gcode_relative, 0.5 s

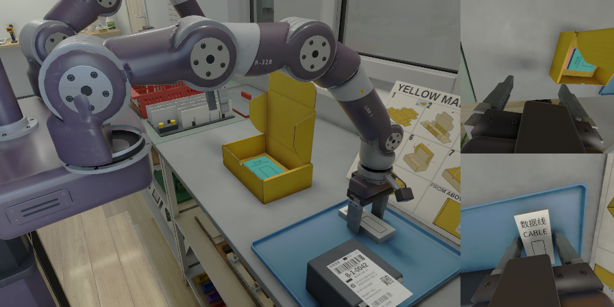R 560 -314 799, 0 0 -100, 100 -8 0, 69. L 501 235 942, -2 -24 -97, -11 -97 24, 94. Base. Camera -6 -657 1323, 46 75 -48, 84 -55 -6

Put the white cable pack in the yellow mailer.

T1 G91 G1 X0.0 Y0.1 Z3.6 A0.0 B0.0 C0.0 S48.5
